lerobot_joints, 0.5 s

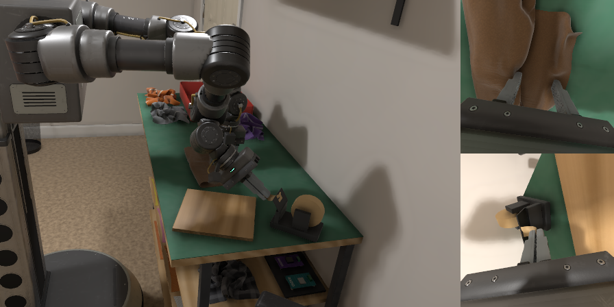R joints 98 20 -139 114 -80 -54 137, 574 -336 73, 69 -39 -61, -53 30 -79, 2. L joints 89 -13 -116 56 -68 16 71, 544 -38 16, -7 0 -100, 100 -3 -7, 55. Torso joints 676. Base. Camera 211 -1134 608, 28 85 -44, 96 -27 8
{"right_j1.pos": 98.4, "right_j2.pos": 20.0, "right_j3.pos": -139.1, "right_j4.pos": 114.3, "right_j5.pos": -80.2, "right_j6.pos": -53.5, "right_j7.pos": 137.3, "right_grip.pos": 1, "left_j1.pos": 88.6, "left_j2.pos": -13.4, "left_j3.pos": -116.1, "left_j4.pos": 56.4, "left_j5.pos": -68.5, "left_j6.pos": 16.5, "left_j7.pos": 70.8, "left_grip.pos": 50, "t1.pos": 676.1, "forward.pos": 0.0, "left.pos": 0.0, "turn_left.pos": 0.0}

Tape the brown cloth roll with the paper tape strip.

{"right_j1.pos": 106.4, "right_j2.pos": 27.6, "right_j3.pos": -132.2, "right_j4.pos": 115.4, "right_j5.pos": -72.8, "right_j6.pos": -37.0, "right_j7.pos": 121.3, "right_grip.pos": 0, "left_j1.pos": 88.3, "left_j2.pos": -13.5, "left_j3.pos": -116.3, "left_j4.pos": 55.8, "left_j5.pos": -68.5, "left_j6.pos": 17.1, "left_j7.pos": 70.4, "left_grip.pos": 50, "t1.pos": 675.3, "forward.pos": 0.0, "left.pos": 0.0, "turn_left.pos": 0.0}
